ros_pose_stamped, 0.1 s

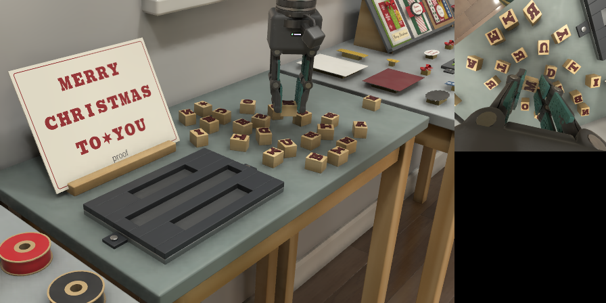R 695 13 832, 0 0 -100, 38 92 0, 27. Camera -105 499 1195, 81 -38 -45, -41 -91 2
pose: {position: {x: 0.6947, y: 0.0128, z: 0.8316}, orientation: {x: -0.196, y: -0.981, z: -0.001, w: 0.001}}
gripper: {position: 0.0271}

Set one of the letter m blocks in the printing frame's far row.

pose: {position: {x: 0.6834, y: 0.0410, z: 0.8377}, orientation: {x: -0.043, y: -0.999, z: 0.000, w: 0.003}}
gripper: {position: 0.0000}
